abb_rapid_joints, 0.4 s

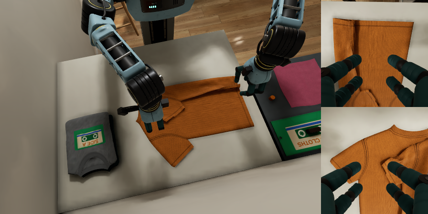R joints 112 7 -117 34 -58 95 23, 615 -145 183, 1 0 -100, -100 0 -1, 37, tips 19 -26 131, 19 26 131, -19 26 131, -19 -27 132. L joints 121 26 -120 65 -59 89 31, 567 200 181, 0 0 -100, 100 0 0, 36, tips 19 26 131, 19 -26 131, -19 -26 131, -19 26 131. Torso joints 559. Base. Camera 797 -137 754, -35 4 -93, 21 98 -4
T_ROB_R: MoveAbsJ [112.2,7.1,-117.4,34.5,-58.1,94.8,23.4], vmax, fine, tool0;
T_ROB_R: g_MoveTo 36.6;
T_ROB_R: Set_thumb [18.5,-26.4,131.1];
T_ROB_R: Set_index [18.6,26.3,131.3];
T_ROB_R: Set_middle [-18.6,26.0,131.1];
T_ROB_R: Set_ring [-18.6,-26.6,131.6];
T_ROB_L: MoveAbsJ [121.3,26.2,-119.9,65.0,-58.9,89.5,31.3], vmax, fine, tool0;
T_ROB_L: g_MoveTo 36.0;
T_ROB_L: Set_thumb [18.6,26.1,131.2];
T_ROB_L: Set_index [18.6,-26.1,131.1];
T_ROB_L: Set_middle [-18.6,-26.2,131.2];
T_ROB_L: Set_ring [-18.6,26.1,131.2];
Set_torso [558.6];
Set_base [0.0,0.0,0.0];

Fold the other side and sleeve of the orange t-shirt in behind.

T_ROB_R: MoveAbsJ [112.0,7.0,-117.4,34.1,-58.1,94.8,23.2], vmax, fine, tool0;
T_ROB_R: g_MoveTo 36.3;
T_ROB_R: Set_thumb [18.5,-26.8,131.0];
T_ROB_R: Set_index [18.6,25.8,131.2];
T_ROB_R: Set_ring [-18.6,-26.7,131.5];
T_ROB_L: MoveAbsJ [121.1,25.9,-119.9,64.5,-58.8,89.5,31.1], vmax, fine, tool0;
T_ROB_L: g_MoveTo 36.1;
T_ROB_L: Set_index [18.6,-25.8,131.0];
T_ROB_L: Set_middle [-18.6,-26.3,131.1];
T_ROB_L: Set_ring [-18.6,25.8,131.1];
Set_base [66.9,0.7,0.1];
